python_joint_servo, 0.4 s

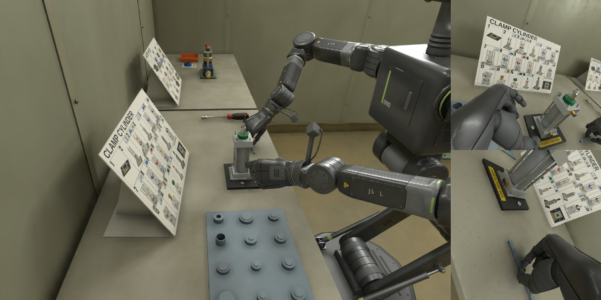R joints 94 58 -119 117 33 -46 53, 469 -239 10, 13 -22 -97, 87 50 0, 2, tips 15 34 124, 16 58 126, 7 44 74, -10 40 66, -21 39 59. L joints 87 60 -101 109 73 -10 78, 509 114 145, -1 -85 -53, -100 0 0, 40, tips 15 -9 124, 15 -85 125, 7 -44 74, -10 -41 66, -21 -39 60. Torso joints 271. Base. Camera 682 778 614, -9 -85 -53, -100 9 2
right.servo_j([1.640, 1.013, -2.078, 2.043, 0.578, -0.800, 0.923])
right.gripper.move(0.002)
right.move_thumb(0.015, 0.034, 0.124)
right.move_index(0.016, 0.058, 0.126)
right.move_middle(0.007, 0.044, 0.074)
right.move_ring(-0.010, 0.040, 0.066)
right.move_little(-0.021, 0.039, 0.059)
left.servo_j([1.510, 1.056, -1.770, 1.905, 1.276, -0.174, 1.359])
left.gripper.move(0.040)
left.move_thumb(0.015, -0.009, 0.124)
left.move_index(0.015, -0.085, 0.125)
left.move_middle(0.007, -0.044, 0.074)
left.move_ring(-0.010, -0.041, 0.066)
left.move_little(-0.021, -0.039, 0.060)
torso.move(0.271)
base.move(0.000, 0.000, 0.000)

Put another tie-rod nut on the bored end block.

right.servo_j([1.653, 1.017, -2.077, 2.050, 0.595, -0.804, 0.912])
right.gripper.move(0.000)
right.move_thumb(0.015, 0.039, 0.123)
right.move_index(0.017, 0.052, 0.125)
right.move_middle(0.007, 0.044, 0.069)
right.move_ring(-0.010, 0.040, 0.062)
right.move_little(-0.021, 0.039, 0.056)
